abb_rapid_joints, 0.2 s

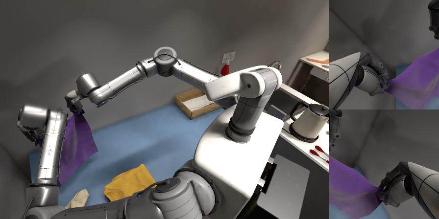R joints 99 22 -95 78 64 -59 81, 771 105 412, 3 0 -100, 99 14 3, 2, tips 18 45 132, 25 63 135, 6 63 135, -11 59 131. L joints 49 46 -30 100 38 -89 46, 749 301 414, 4 0 -100, -99 -10 -4, 0, tips 18 -47 133, 27 -62 136, 7 -63 136, -11 -55 132. Torso joints 906. Base. Camera 11 431 1081, 44 -62 -66, -79 -62 5
T_ROB_R: MoveAbsJ [98.7,22.0,-94.6,77.7,63.7,-59.2,80.8], vmax, fine, tool0;
T_ROB_R: g_MoveTo 1.6;
T_ROB_R: Set_thumb [17.9,45.4,132.2];
T_ROB_R: Set_index [25.0,63.0,135.0];
T_ROB_R: Set_middle [6.3,63.2,134.7];
T_ROB_R: Set_ring [-11.4,59.2,131.4];
T_ROB_L: MoveAbsJ [49.4,46.1,-29.5,100.3,38.3,-88.6,46.5], vmax, fine, tool0;
T_ROB_L: g_MoveTo 0.0;
T_ROB_L: Set_thumb [18.1,-47.0,132.8];
T_ROB_L: Set_index [26.7,-62.0,135.7];
T_ROB_L: Set_middle [6.8,-62.6,136.2];
T_ROB_L: Set_ring [-11.3,-54.9,131.5];
Set_torso [905.8];
Set_base [0.0,0.0,0.0];

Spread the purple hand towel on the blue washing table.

T_ROB_R: MoveAbsJ [98.7,22.1,-94.5,77.8,63.7,-59.2,80.8], vmax, fine, tool0;
T_ROB_R: g_MoveTo 0.0;
T_ROB_R: Set_thumb [19.8,65.2,123.2];
T_ROB_R: Set_index [22.8,48.3,129.1];
T_ROB_R: Set_middle [6.1,56.2,131.7];
T_ROB_R: Set_ring [-11.4,58.4,131.0];
T_ROB_L: MoveAbsJ [49.5,46.1,-29.6,100.2,38.3,-88.5,46.4], vmax, fine, tool0;
T_ROB_L: Set_thumb [20.1,-67.6,123.0];
T_ROB_L: Set_index [22.6,-46.2,129.2];
T_ROB_L: Set_middle [6.0,-53.0,131.7];
T_ROB_L: Set_ring [-11.4,-55.4,131.6];
